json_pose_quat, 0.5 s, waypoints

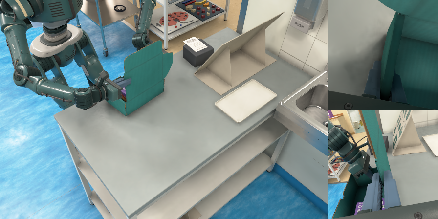R 609 -136 1056, 11 97 -23, 99 -10 2, 5. L 575 68 886, 40 -9 -91, -13 -99 4, 9. Base. Camera 1297 -778 1888, -42 54 -73, 79 61 -1
{"right": {"position": [0.609, -0.136, 1.056], "rotation": [0.411, -0.579, -0.528, -0.466], "gripper": 0.005}, "left": {"position": [0.575, 0.068, 0.886], "rotation": [0.032, 0.976, -0.057, 0.208], "gripper": 0.009}, "base": [0.000, 0.000, 0.000]}

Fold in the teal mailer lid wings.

{"right": {"position": [0.610, -0.132, 1.054], "rotation": [0.409, -0.585, -0.522, -0.467], "gripper": 0.000}, "left": {"position": [0.568, 0.066, 0.901], "rotation": [0.022, 0.975, -0.060, 0.215], "gripper": 0.030}}
